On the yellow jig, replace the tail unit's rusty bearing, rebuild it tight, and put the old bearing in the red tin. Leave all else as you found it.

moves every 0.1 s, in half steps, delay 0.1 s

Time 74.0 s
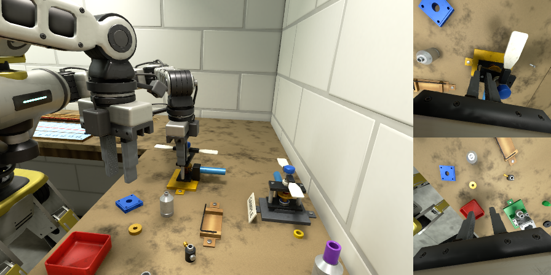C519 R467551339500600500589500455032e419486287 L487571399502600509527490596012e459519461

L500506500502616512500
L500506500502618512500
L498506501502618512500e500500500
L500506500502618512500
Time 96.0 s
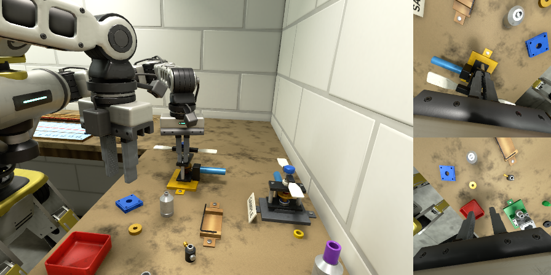C519 R467551339500600500589500455032e419486287 L487570399500600502401501489005e458515464

L500434500
L500418503500504500500
L495430512501518502500
L493452522501536502500
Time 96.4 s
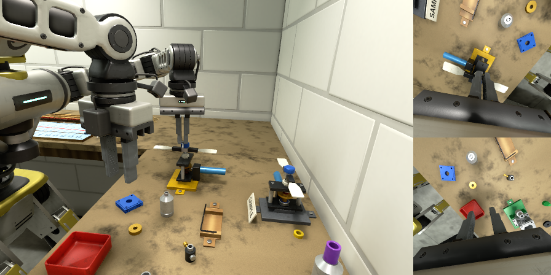C519 R467551339500600500589500455032e419486287 L487555400501600502400501493005e457509463

L494472526498558501500
L494486524500574503500e493498522
L492494525500580503500e494504524
L491496529500582503500e493510529
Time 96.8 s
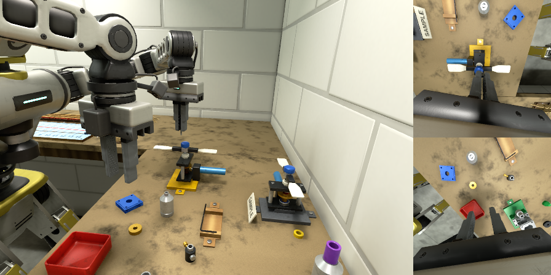C519 R467551339500600500589500455032e419486287 L485549405500600502408499539005e455507467

L492500533500582503500e492510531
L492502533500580503500
L490500532498580501500
L490500532498582501500
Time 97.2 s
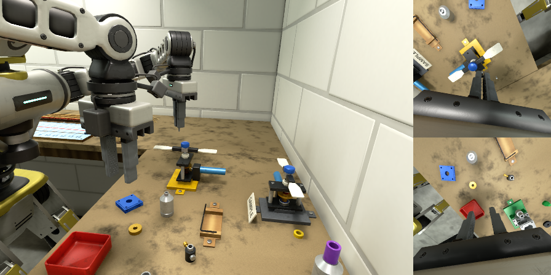C519 R467551339500600500589500455032e419486287 L483549412500600501448499585005e453510474

L492500533500582503500e485498531
L492500533500582503500e480488532
L490498532498582501500e483498530
L490500532498582501500e486512530
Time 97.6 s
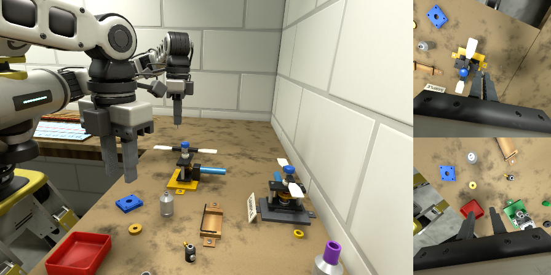C519 R467551339500600500589500455032e419486287 L481549420499600501508499600005e450510481

L492500533498582501500e486516530
L492500533498582501500e483510530
L490500532498582501500e479496528
L490500532497582500500e478496529
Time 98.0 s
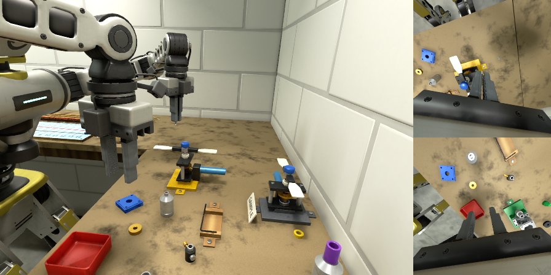C519 R467551339500600500589500455032e419486287 L479549427499600500565501576005e447513487

L490500532497582500500e482506526
L490500532498582501500e484512524
L492502531499582498500e484514524
L492504528499582498500e486512520
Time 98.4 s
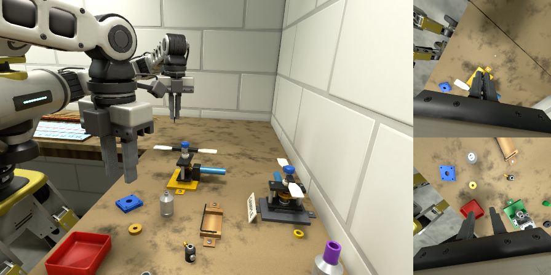C519 R467551339500600500589500455032e419486287 L477549434498600499597502523005e442513493

L494508526497582500500
L494512524497578500500
L492524525499564498500
L492540525500546500500
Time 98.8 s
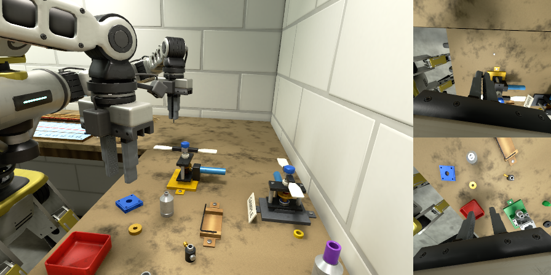C519 R467551339500600500589500455032e419486287 L475551440498600498593501464005e439517498

L496570517500526500500
L498594507
L500602503e491534511
L500598500e492530509
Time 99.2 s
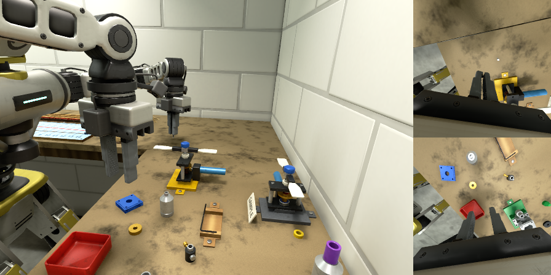C519 R467551339500600500589500455032e419486287 L474568443498600498586501449005e435524502

Re499500498 L500584500e495532504
L500566500e495530504
L500542500e497520503
L500524500500500500512
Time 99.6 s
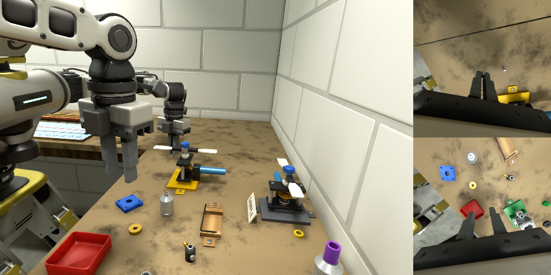C519 R467551339500600500589500455032e419486287 L474585443498600498586501449005e434531503

L500512500
hold
hold
hold
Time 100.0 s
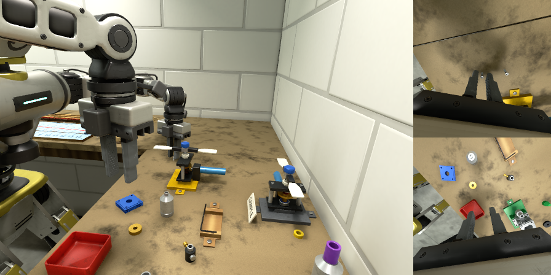C519 R467551339500600500589500455032e419486287 L474588443498600498586501449017e434533503

hold
hold
hold
hold
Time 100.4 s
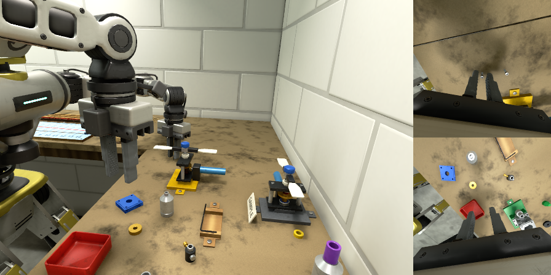C519 R467551339500600500589500455032e419486287 L474588443498600498586501449017e434533503

hold
hold
hold
L500474500
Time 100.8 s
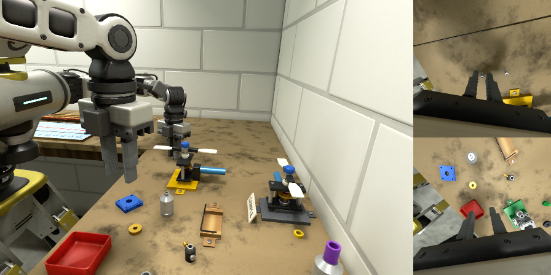C519 R467551339500600500589500455032e419486287 L474588443498600498586501449017e434533503

L501444502
L501422502
L500408500
L500400497
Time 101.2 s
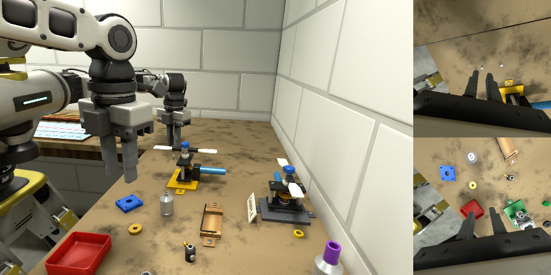C519 R467551339500600500589500455032e419486287 L474574443498600498586501449017e434529503

L504402489500496500504
L514422467500476500500
L522448442503454500507e544462450
L529474420503440500500
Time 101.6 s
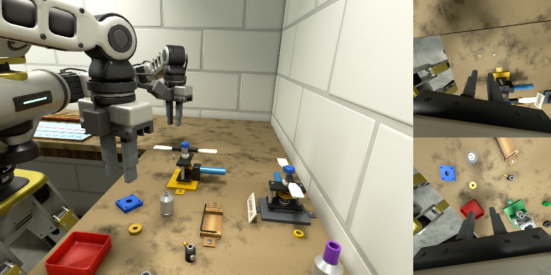C519 R467551339500600500589500455032e419486287 L476555438499600498592500461029e439522499

L536492409502430499506
L538502405502426499500
L536502406502428499503
L529500420502440499500
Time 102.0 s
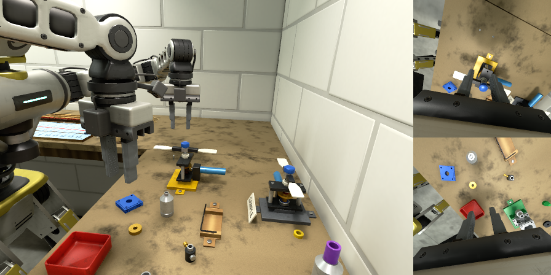C519 R467551339500600500589500455032e419486287 L484553418499600500599501513038e450516482

L520500441502454499500e519486445
L513500468499474498500
hold
hold
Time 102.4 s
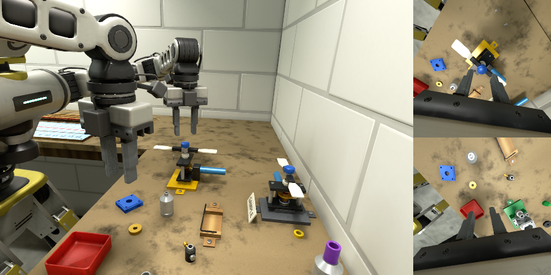C519 R467551339500600500589500455032e419486287 L488553407500600500591500540038e456514470

hold
L499524498
L499546498
L500548500
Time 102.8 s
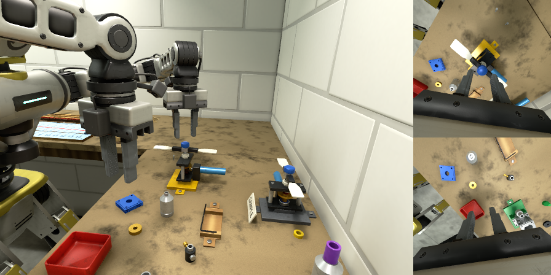C519 R467551339500600500589500455032e419486287 L488557407500600500592500540038e456515470

L498536501
L500520500
hold
hold
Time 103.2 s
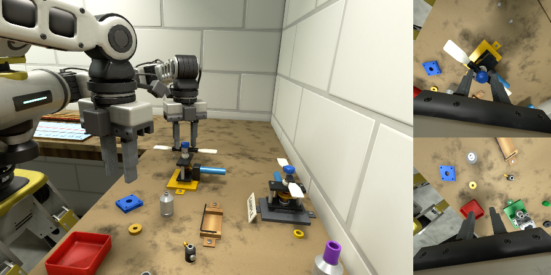C519 R467551339500600500589500455032e419486287 L488563407500600500592500540038e456519471

L500500500500500500462
hold
hold
hold
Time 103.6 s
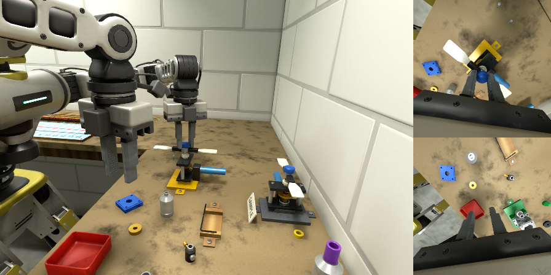C519 R467551339500600500589500455032e419486287 L488563407500600500592500540023e456519471

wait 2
L500490500
L498480501
L500466500
L500454500
L500438500e497462490
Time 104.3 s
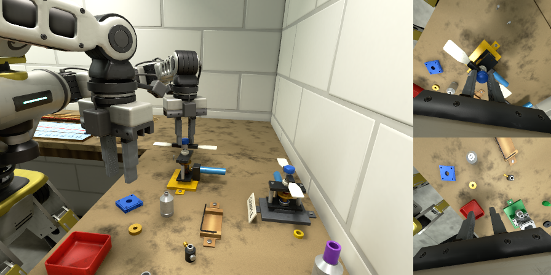C519 R467551339500600500589500455032e419486287 L488559407500600500592500540023e456517471

R501500504500498500500 L500424503e491446492
R509506529500486500500 L500418518e483438501
R518512558500472500500 L498424538e473440520
R525516581500462500500 L497458568e469466547
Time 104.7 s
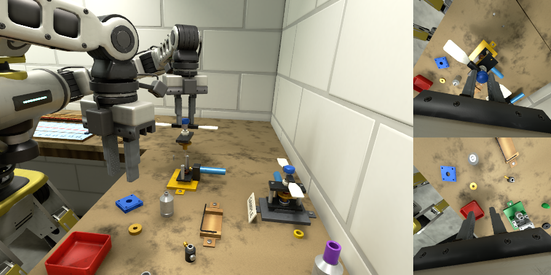C519 R468551342500600500591500459032e421485289 L488543408500600500592500540023e454507470

R526518593500456500500 L495494590e469500568
R528520597502452499500 L495514599e467518575
R528520597502452499500 L495518599e464522572
R529520596502454499500 L495518596e460522568
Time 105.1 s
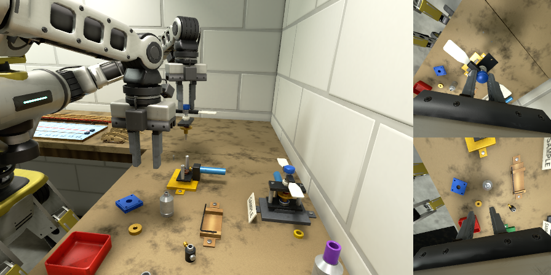C519 R474555362500600500600500491032e433486303 L487540427500600499592500540023e446504483

R529520596500454500500 L495518596e460520561
R529518596500454500500 L494518597
R529518596502452499500 L494516597
R529520596502452499500 L495516596
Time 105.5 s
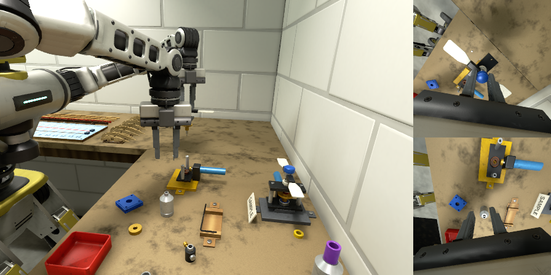C519 R480560383499600500596501526032e444491322 L485544448500600499592500540023e437509498

R528520594502454499500 L495516593
R525516581500460500500 L496514582
R519512563500470500500 L496510564
R511508535502484499500 L499506535
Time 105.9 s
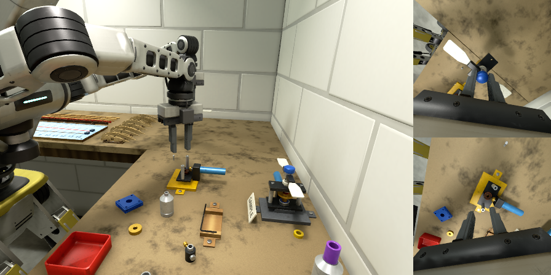C519 R486564404499600500582501558032e450500342 L484548469500600499592500540023e427515507

R503502510
L499498498
hold
L500498500
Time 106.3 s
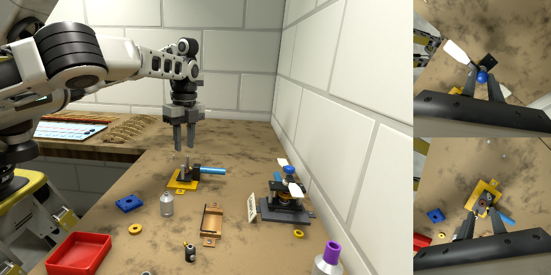C519 R487565408500600500577500564032e450502347 L484549473500600500592500540023e425516509

hold
hold
R500520500500498500500
R499540498
R497550500
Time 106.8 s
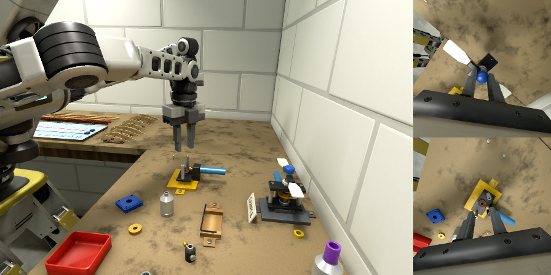C519 R487566408500600500577500564032e450503347 L484549473500600500592500540023e425516509

R498550501e505518503
R500550500e504516505
R500546500
R500536500
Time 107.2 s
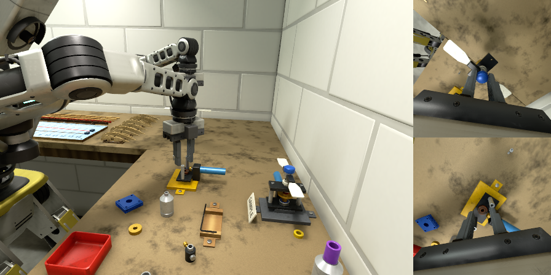C519 R487577408500600500577500564032e452507347 L484549473500600500592500540023e425516509

R500522500
R500510500
hold
hold
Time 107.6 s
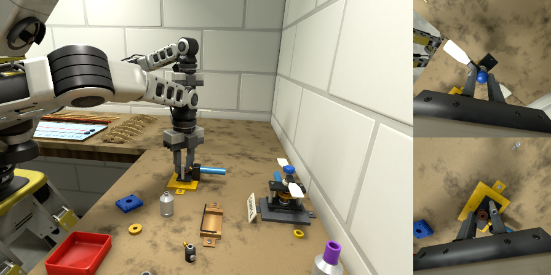C519 R487583408500600500577500564032e452510347 L484549473500600500592500540023e425516509

R500500500500500500468
hold
R500500500
hold
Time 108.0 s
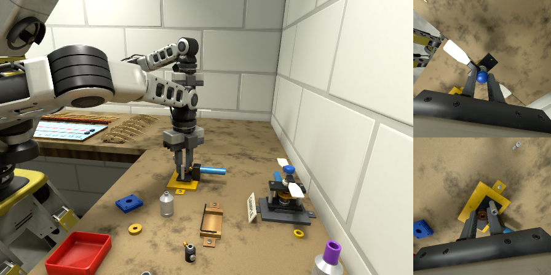C519 R487583408500600500577500564023e452510347 L484549473500600500592500540023e425516509

R500496500
R500490500
R500482500
R500474500
R500464500
R497470500
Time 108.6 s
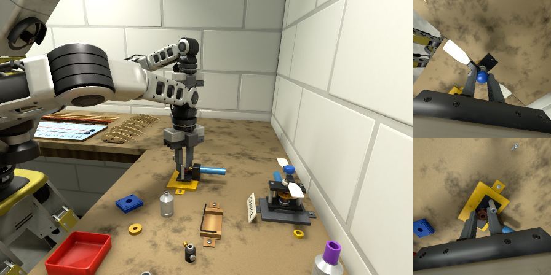C519 R487580408500600500577500564023e452509347 L484549473500600500592500540023e425516509

R500466500
R500462500
R499468498
hold
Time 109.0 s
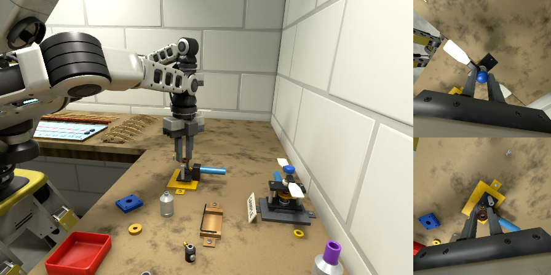C519 R487573408500600500577500564023e451505347 L484549473500600500592500540023e425516509

R500498500
hold
hold
R498482488
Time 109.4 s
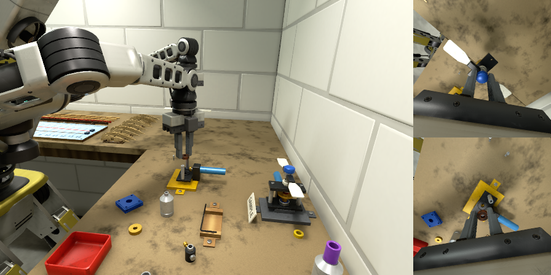C519 R487571408500600500577500564023e451505347 L484549473500600500592500540023e425516509

R495468473
R492474441
R488492415
R487500404e488478408
